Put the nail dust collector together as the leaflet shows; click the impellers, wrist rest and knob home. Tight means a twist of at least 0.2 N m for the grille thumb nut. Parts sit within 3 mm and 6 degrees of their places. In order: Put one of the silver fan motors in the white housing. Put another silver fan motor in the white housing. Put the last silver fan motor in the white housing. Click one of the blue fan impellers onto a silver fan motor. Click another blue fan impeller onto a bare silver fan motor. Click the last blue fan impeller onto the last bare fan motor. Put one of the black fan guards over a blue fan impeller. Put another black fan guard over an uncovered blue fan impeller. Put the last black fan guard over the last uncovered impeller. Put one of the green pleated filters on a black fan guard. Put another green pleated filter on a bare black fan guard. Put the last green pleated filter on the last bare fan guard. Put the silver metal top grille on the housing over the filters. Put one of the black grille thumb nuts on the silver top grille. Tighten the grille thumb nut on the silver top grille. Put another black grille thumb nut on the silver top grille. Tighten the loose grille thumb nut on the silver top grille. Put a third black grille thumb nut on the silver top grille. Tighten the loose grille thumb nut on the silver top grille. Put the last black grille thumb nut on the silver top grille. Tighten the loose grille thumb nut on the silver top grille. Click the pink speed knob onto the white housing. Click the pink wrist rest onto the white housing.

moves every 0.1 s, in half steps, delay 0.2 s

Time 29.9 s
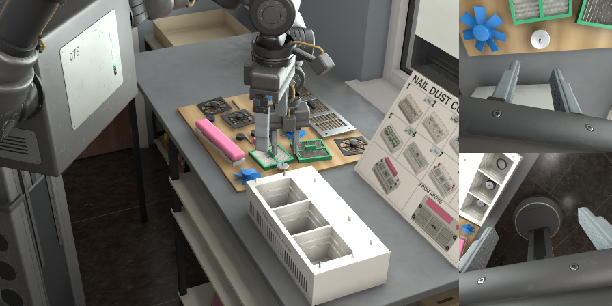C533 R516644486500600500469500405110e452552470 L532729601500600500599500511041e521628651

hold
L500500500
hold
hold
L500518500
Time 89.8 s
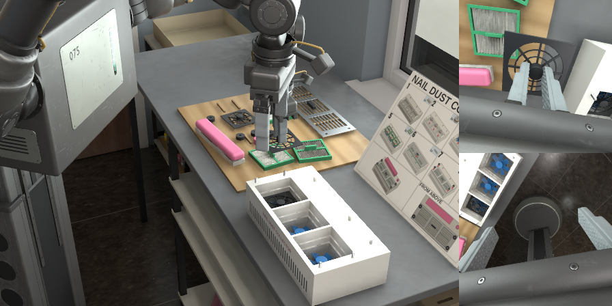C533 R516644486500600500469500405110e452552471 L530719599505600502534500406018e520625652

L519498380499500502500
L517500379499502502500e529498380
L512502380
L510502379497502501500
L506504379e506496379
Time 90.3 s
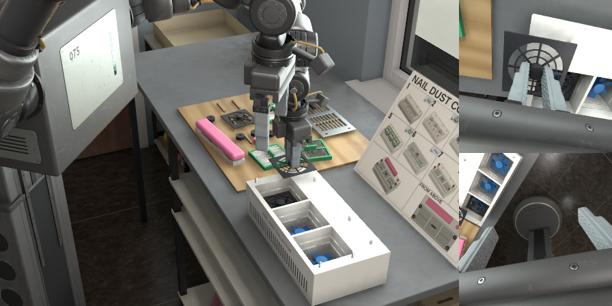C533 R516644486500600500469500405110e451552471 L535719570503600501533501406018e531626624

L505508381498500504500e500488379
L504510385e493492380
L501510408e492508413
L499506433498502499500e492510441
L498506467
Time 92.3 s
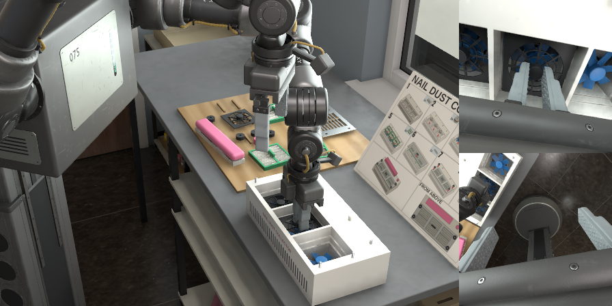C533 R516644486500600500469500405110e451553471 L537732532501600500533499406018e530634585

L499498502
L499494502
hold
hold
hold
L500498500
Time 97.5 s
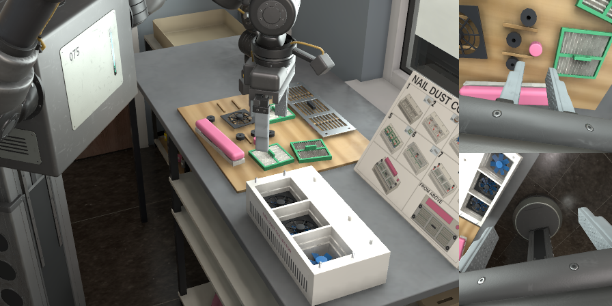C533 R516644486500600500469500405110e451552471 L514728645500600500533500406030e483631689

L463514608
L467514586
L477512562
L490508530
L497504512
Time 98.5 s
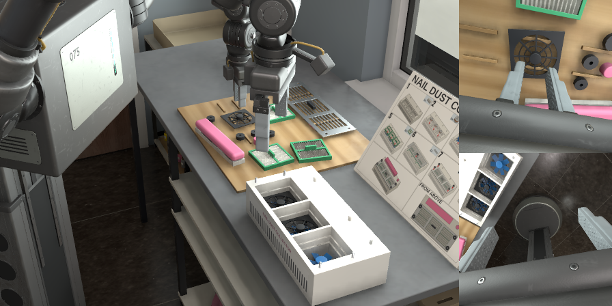C533 R517644486500600500469500405110e451552471 L504732675500600500533500406030e457635699

L501554498
L501552498
L501540498
L500524500
L498510499
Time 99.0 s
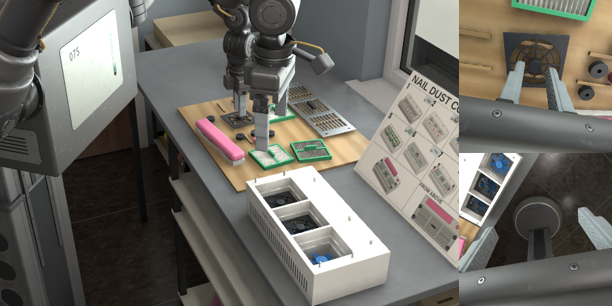C533 R516644486500600500469500405110e451552471 L504741674500600500533500406030e462634698

hold
hold
hold
L500498500500500500470
hold
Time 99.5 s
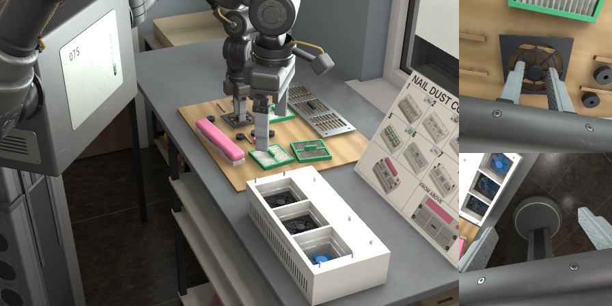C533 R516644486500600500469500405110e451552471 L504745674500600500533500406030e464635697

hold
L500500500
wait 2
L500478500
L502456496
L507436483
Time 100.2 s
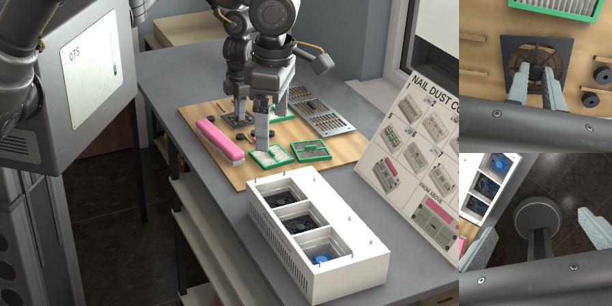C533 R516644486500600500469500405110e451552471 L504744674500600500533500406018e464635697

L512432464
L522442436501502503500
L534456410
L540468391499504502500
L542474387
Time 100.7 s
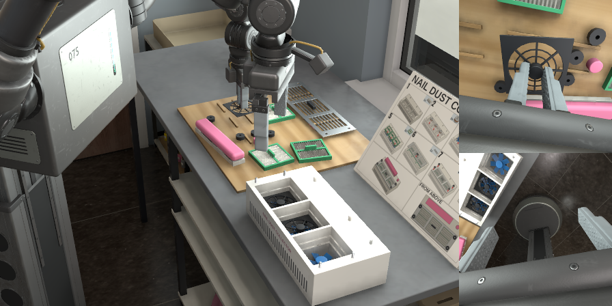C533 R516644486500600500469500405110e451552471 L506731668501600500533500406018e462634698

L538478386
L537480388500502500500
L535482387500504500500
L535482387
L536484385
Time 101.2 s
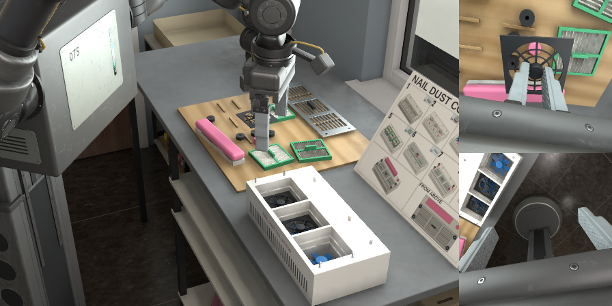C533 R516644486500600500469500405110e451552471 L517724639500600500531500405018e486632688

L533484386500502500500
L532486384500504500500e591480403
L532486385e585474398
L532486385498502499500e574474392
L532488385498502499500
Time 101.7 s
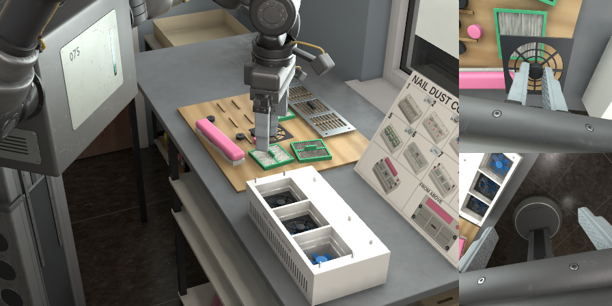C533 R516644486500600500469500405110e451552471 L525721611500600501528501404018e510629667

L530490385500504500500
L530492383
L526496383
L526498383498502499500
L526498383498504499500e526496383
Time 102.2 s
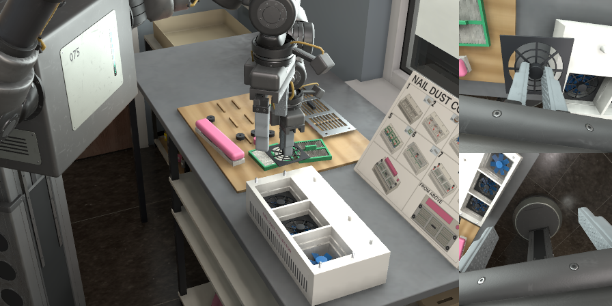C533 R516644486500600500469500405110e451553471 L532718583500600501526501404018e526626640

L526498383e520482381
L524498382e513478378
L524498382499502497500e505488381
L521502384e498500383
L521500384500504500500
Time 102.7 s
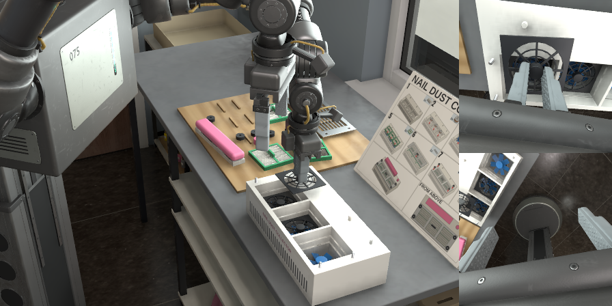C533 R516644486500600500469500405110e451552471 L539718554500600500525500403018e532623612

L520500383
L520500383
L519500385499502497500
L516500388
L512502408
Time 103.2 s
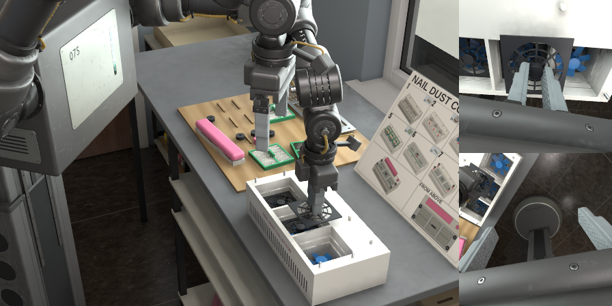C533 R517644486500600500469500405110e452552471 L544718526499600501523501403018e529625582

L509500435498502499500
L507500468
hold
hold
hold
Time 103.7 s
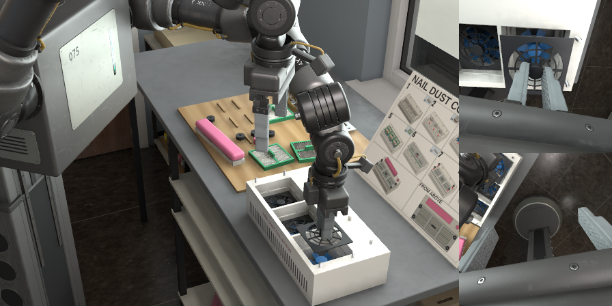C533 R516644486500600500469500405110e452552471 L546719508500600500521500402018e521628561

hold
hold
L500514500
L499528502502502501500
L497548501
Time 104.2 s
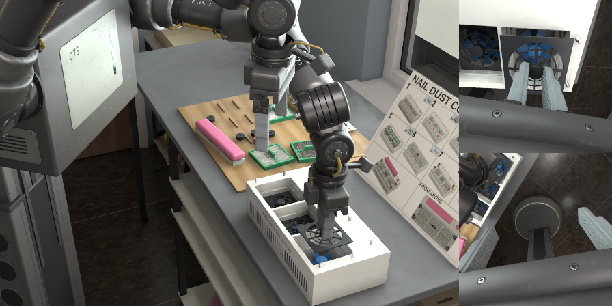C533 R516644486500600500469500405110e452552471 L546719509500600499521500402018e521628561

L498556499
L498550499
L500536500
L500520500499500497500
L500514500
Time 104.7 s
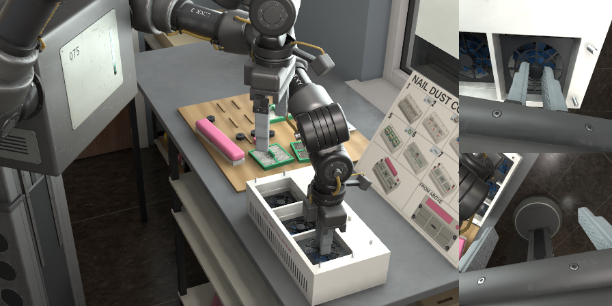C533 R516644486500600500469500405110e452552471 L546730509499600500520501402018e520635558

hold
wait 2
L499500502
L499496502
hold
L500496500
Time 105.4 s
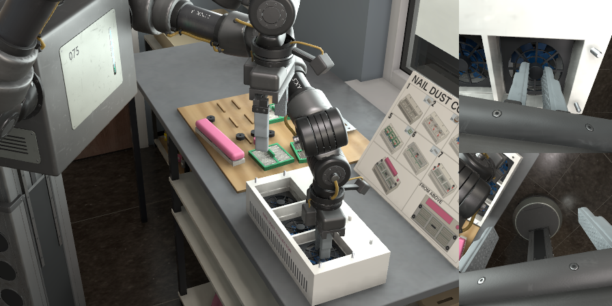C533 R516644486500600500469500405110e452552471 L546732509501600499520499402018e520637559

hold
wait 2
L500498500
L499498502
L499502502
L499508502
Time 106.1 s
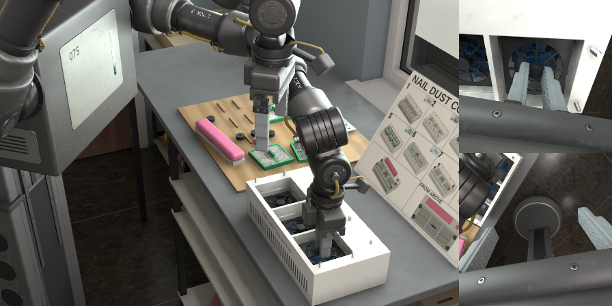C533 R516644486500600500469500405110e452552471 L546731509500600500520500402018e520637559

hold
hold
hold
L500510500
L500518500
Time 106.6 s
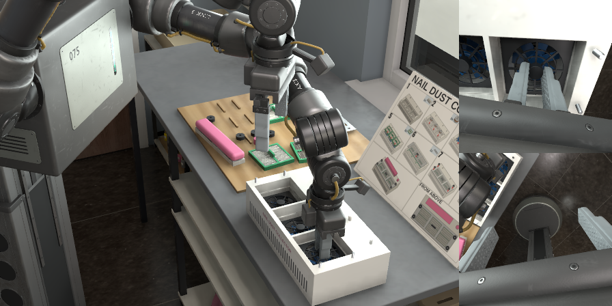C533 R516644486500600500469500405110e452552471 L546732509500600500520500402018e520637559

L500520500
L500512500
hold
hold
L500502500500500500512
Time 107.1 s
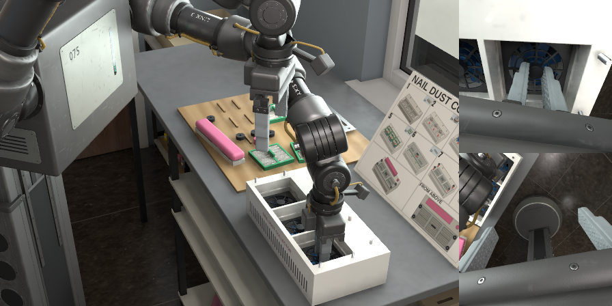C533 R516644486500600500469500405110e452552471 L546735509500600500520500402018e519639558

hold
hold
hold
hold
hold
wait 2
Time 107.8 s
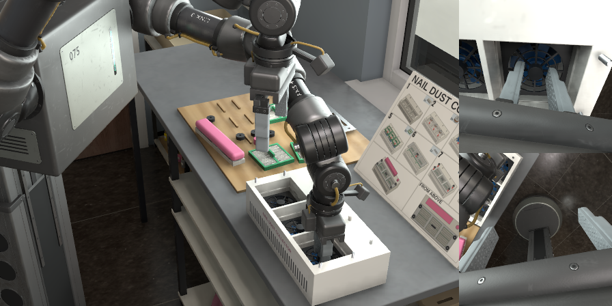C533 R516644486500600500469500405110e452552471 L546736509500600500520500402030e519640558

L500476500500500500492
L499454502
L498432514500496500500
L495430533500490500500
L494440567500480500500e539446585
L493460597499472502500e544460611
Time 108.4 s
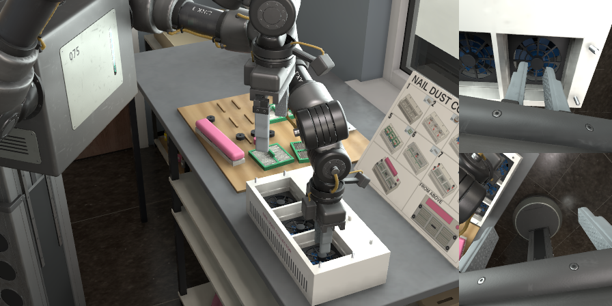C533 R516644486500600500469500405110e452552471 L545726510500600500522500402022e521634560

L490480619501466503500e545478628
L491488622501466503500e532484623
L488500625502464501500e523482619
L489498623500464500500e515486623
L488500625500464500500e508490624
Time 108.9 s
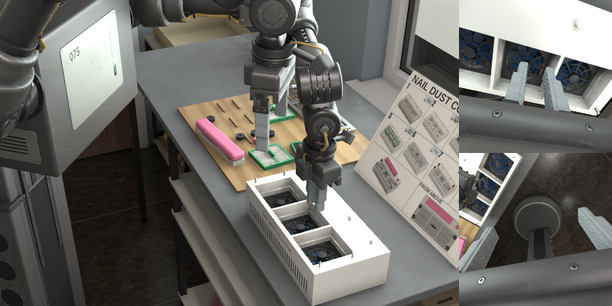C533 R517644486500600500469500405110e451552471 L544719535500600500545500411022e530626586

L487506627501464503500
L488506625501464503500
L489508623501466503500
L490508621500466500500
L489510623500464500500
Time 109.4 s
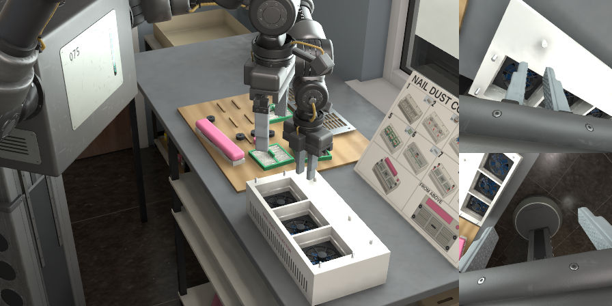C533 R516644486500600500469500405110e451552471 L541719562500600500567500426022e532624616

L489510623500464500500e464504610
L489510623502466501500
L489510623502466501500
L488512620500464500500
L488514620500464500500
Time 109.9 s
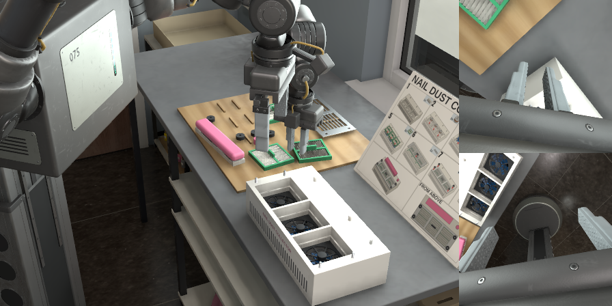C533 R516644486500600500469500405110e451553471 L539722595500600500587500452022e524626644

L490512621500464500500
L490512621500466500500
L489512623500466500500
L490512621502466501500
L490512621502464501500
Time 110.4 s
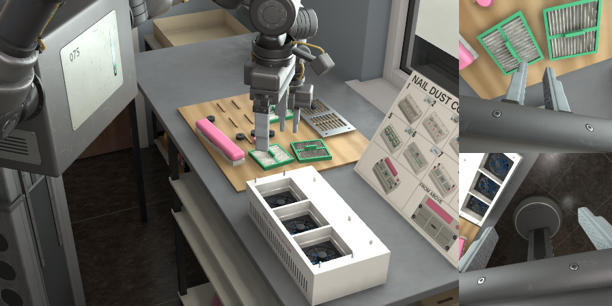C533 R516644486500600500469500405110e451553471 L536725622500600500597500477022e509629669

L490512621500464500500
L489512623500464500500
L490512621500466500500
L489512623502464501500
L490512621500464500500
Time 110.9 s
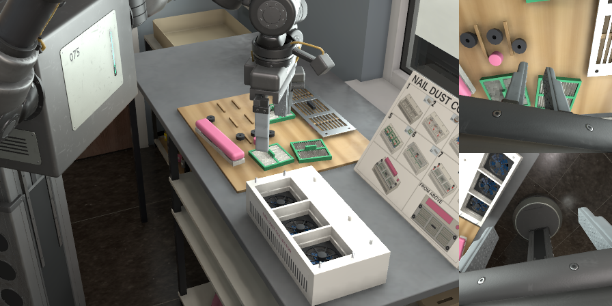C533 R516644486500600500469500405110e451553471 L534728654500600500600501509022e491632684

L490510615501466498500
L493510592501474498500
L494508567503480499500
L498506536
hold
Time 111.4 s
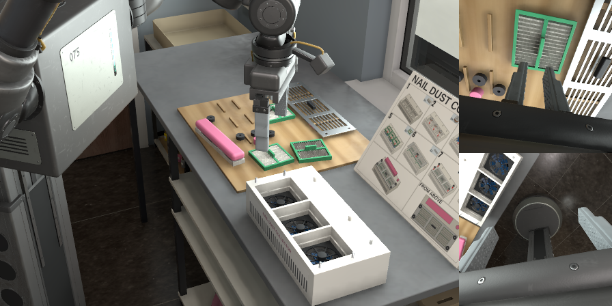C533 R516644486500600500469500405110e451553471 L531731681500600499594500535022e479633691

L500500500
L499498497500500500500
hold
L500510500
L500530500
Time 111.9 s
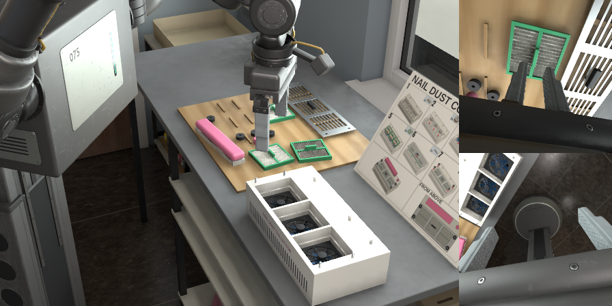C533 R516644486500600500469500405110e451553471 L531731684500600500592500538022e478633692

L500546500
L500554500
L497548501e523506490
L498532499
L500514500
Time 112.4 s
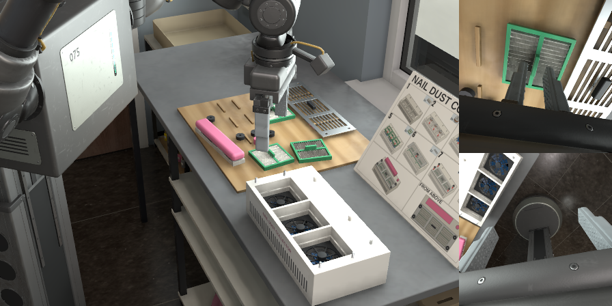C533 R516644486500600500469500405110e451553471 L531739684500600500592500538022e481635690

hold
hold
L501500498
hold
L500500500500500500478
hold
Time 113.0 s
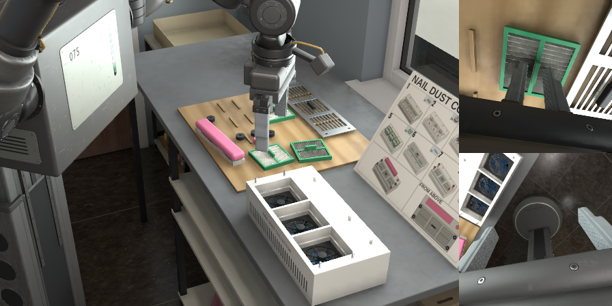C533 R516644486500600500469500405110e451552471 L531744684500600500592500538022e484635689

hold
hold
hold
hold
hold
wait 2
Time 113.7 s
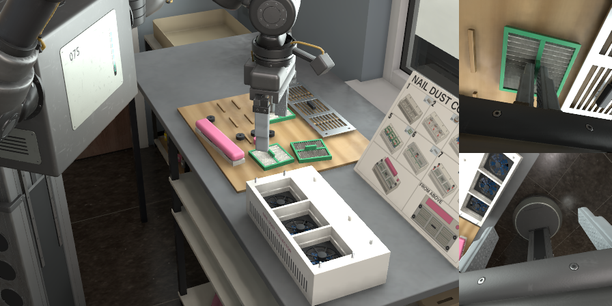C533 R516644486500600500469500405110e451552471 L531744684500600500592500538005e484635689

hold
L499476497
L500452496
L500430485
L498424469
L499434435
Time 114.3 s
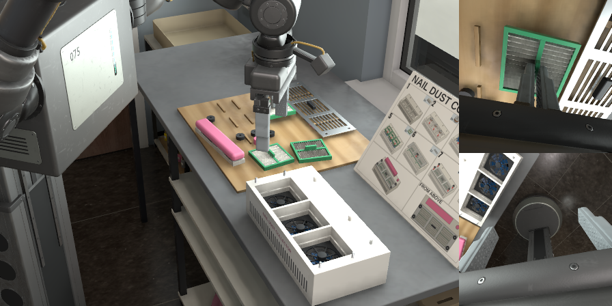C533 R517644486500600500469500405110e451552471 L531738684500600500592500538005e482634690

L498450404
L498466383
L498474378
L496478377
Re498500499 L495480375e563486463
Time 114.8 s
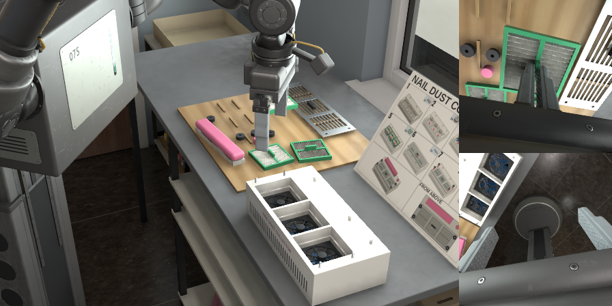C533 R516644486500600500469500405110e451552471 L531725664500600500592500538005e481632691

L495482375
L497484376
L497486374
L497486374
L497486376e581484418
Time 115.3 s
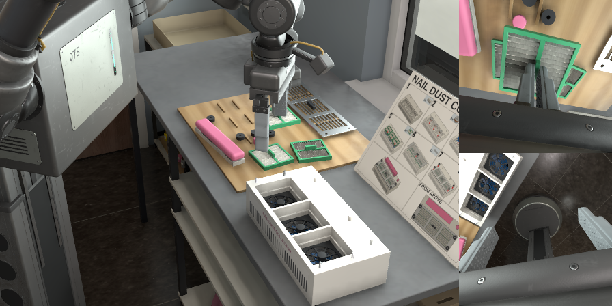C533 R516644486500600500469500405110e451552471 L530721637500600500592500538005e496629681

L496486377e579480413
L496486377e576472397
L495488375e572474393
L495490375500502500500e566480386
L497490376e556492383
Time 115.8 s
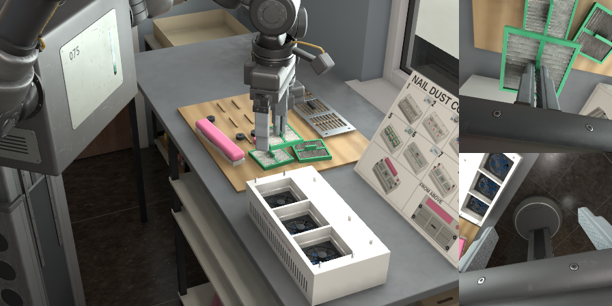C533 R516644486500600500469500405110e452552471 L529717604500600500592500539005e515625661

L496496377e548498381
L497498376e541496378
L496500377
L497500380
L496502403
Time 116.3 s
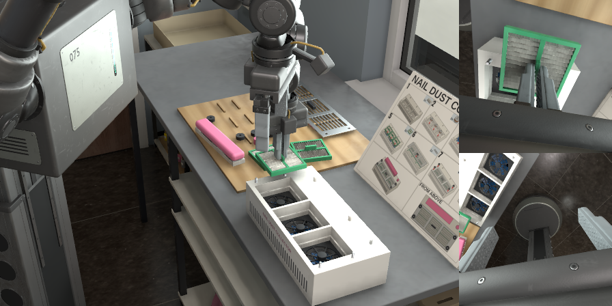C533 R517644486500600500469500405110e451553471 L528716574500600500593500538005e529622631

L498500430
L498500462
hold
hold
hold
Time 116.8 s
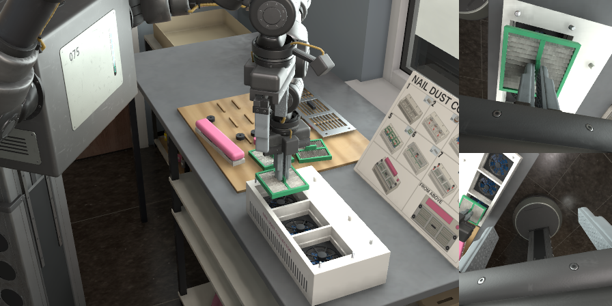C533 R516644486500600500469500405110e452552471 L527716555500600500593500538005e532623611

hold
hold
L500514500
L499526502
L499532502
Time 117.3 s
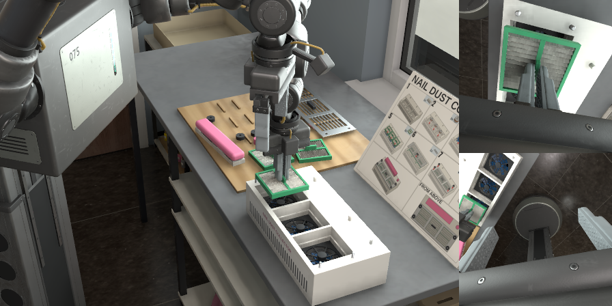C533 R516644486500600500469500405110e451552471 L527716555500600500593500538005e532624611

L499526502
L500520500
L500512500
L500506500
hold
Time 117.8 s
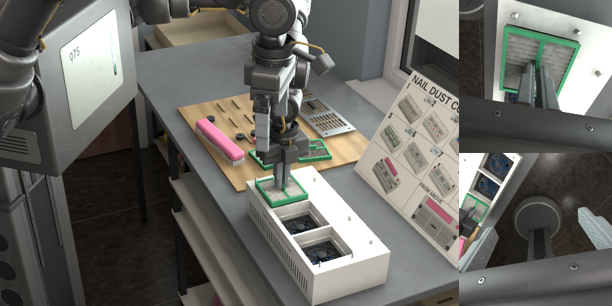C533 R517644486500600500469500405110e451552471 L527723555500600500593500538005e533628610

hold
hold
L500510500
L500520500
L500528500
L500526500
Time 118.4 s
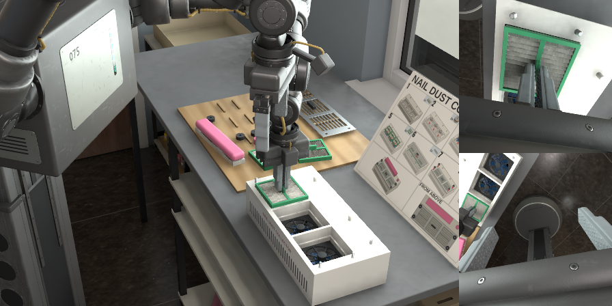C533 R516644486500600500469500405110e451552471 L527724556500600500593500538005e533629610

L500518500
L500510500
hold
hold
hold
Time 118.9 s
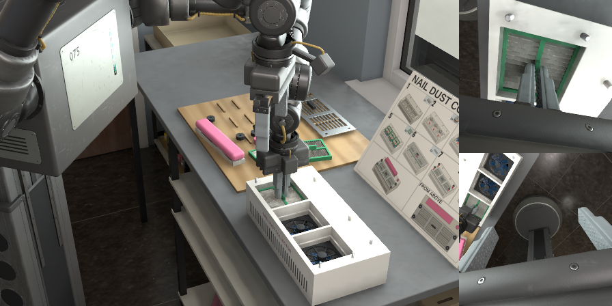C533 R516644486500600500469500405110e451552471 L527729556500600500593500538005e532633609

L500500500500502500517
hold
L500500500500500500500
hold
hold
hold
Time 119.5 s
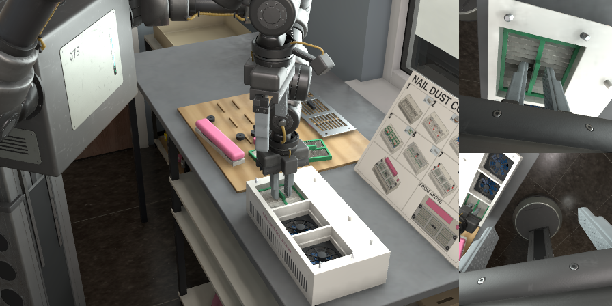C533 R516644486500600500469500405110e451552471 L527729556500600500593500537022e532633609

L498482504e502480501
L498462510
L499450534
L496454563500498500500
L496470594500496500500
L497488609499496502500
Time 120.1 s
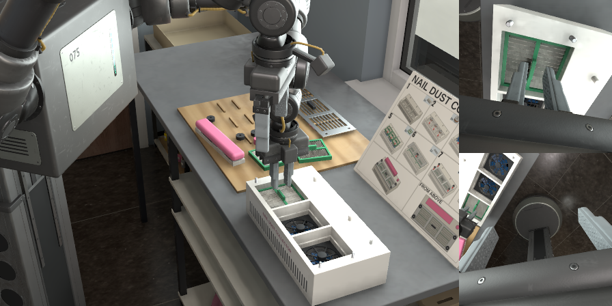C533 R516644486500600500469500405110e451553471 L527722560500600500593500537022e532628612

L498504616499496502500
L496512615502496501500e467502608
L495518613502496501500e461504601
L495522613500496500500
L495526613500496500500
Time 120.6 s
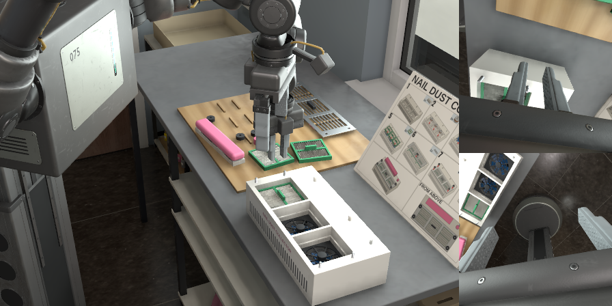C533 R517644486500600500469500405110e451553471 L526721583500600500591501540022e527626638

L494528614500496500500
L496528611500496500500
L496530606500496500500
L497528583
L497524555e469506533
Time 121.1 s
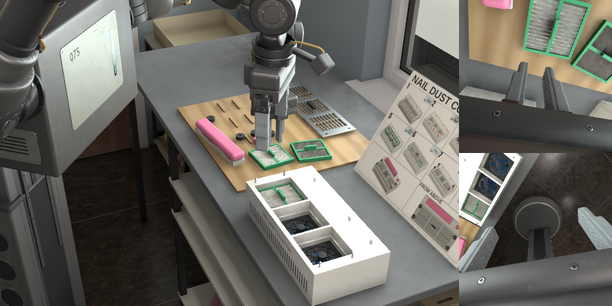C533 R516644486500600500469500405110e451552471 L525728613499600499590501544022e513630663

L498514525
L501504509
hold
hold
hold
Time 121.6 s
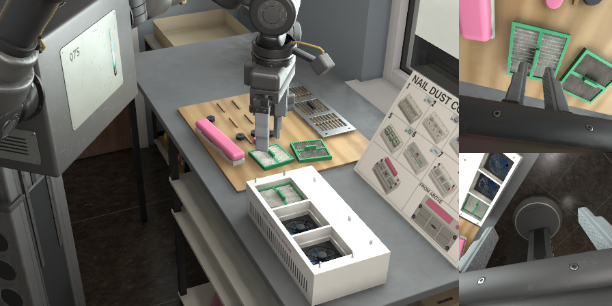C533 R517644486500600500469500405110e451552471 L525732623500600500590501544022e506632672

L500518500500498500500
L502538501
L500554500
L503554499
L500542500
L500524500501500498500
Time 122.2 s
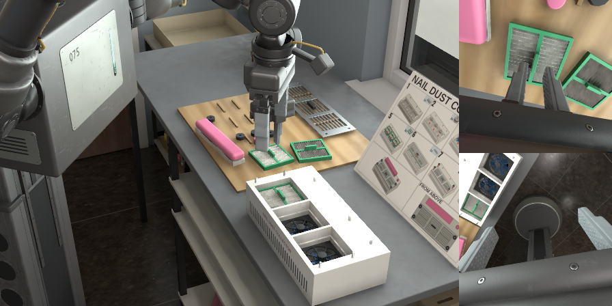C533 R516644486500600500469500405110e451552471 L525738623499600500589501545022e507635671

hold
L498502499
hold
hold
L500500500500500500478
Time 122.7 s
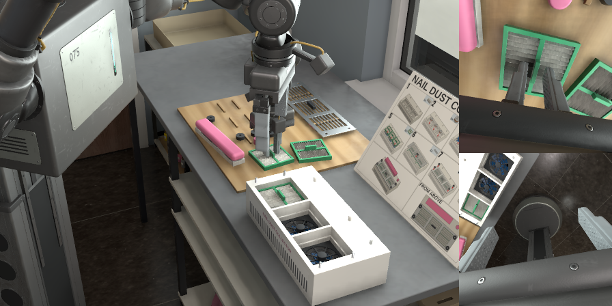C533 R516644486500600500469500405110e451552471 L525744623500600500589500545022e508638669

hold
hold
hold
hold
hold
hold
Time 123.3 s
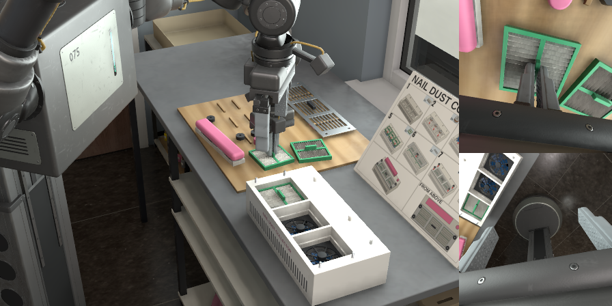C533 R516644486500600500469500405110e451552471 L525744623500600500589500545005e508638669

hold
L500478500
L501452498
L501424487
Re501500498 L502412468e510454491
L508416438
L514428408501502503500
L515444389501504503500
